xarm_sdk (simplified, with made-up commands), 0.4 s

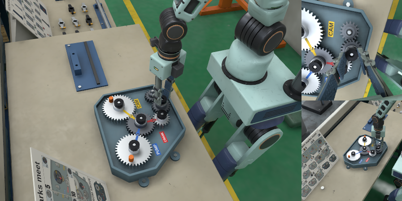R 299 -32 101, 0 0 -100, -91 -41 1, 31. Base. Camera 605 551 828, -27 -60 -75, -94 34 7
arm.set_servo_cartesian([298.6, -31.9, 101.3, 179.7, -0.1, -65.5])
arm.set_gripper_position(193)
base.move(0.0, 0.0, 0.0)

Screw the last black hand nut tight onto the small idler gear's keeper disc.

arm.set_servo_cartesian([298.6, -31.8, 101.4, 179.8, -0.1, -65.5])
arm.set_gripper_position(285)
